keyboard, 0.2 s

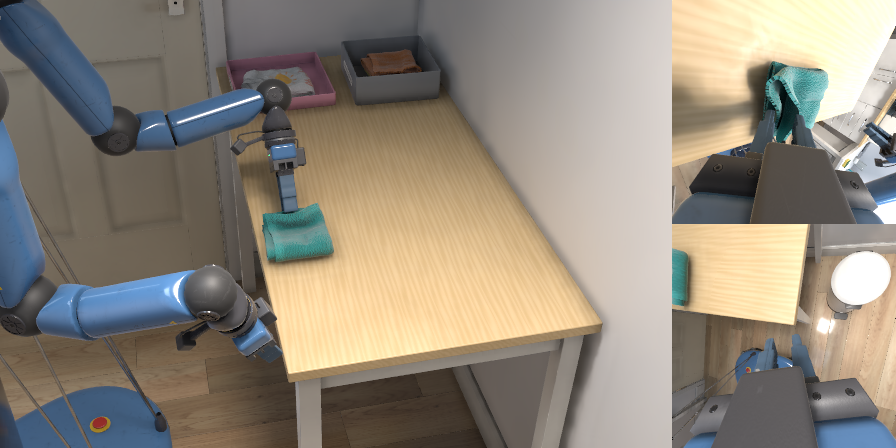R -115 1012 1029, 29 87 40, 49 22 -84, 23. L -98 1035 1455, 14 81 -57, 16 -59 -79, 28. Base. Camera 1093, 0 60 80, 100 0 0

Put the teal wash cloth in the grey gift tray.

L> a1 r15 w6 i3 j1
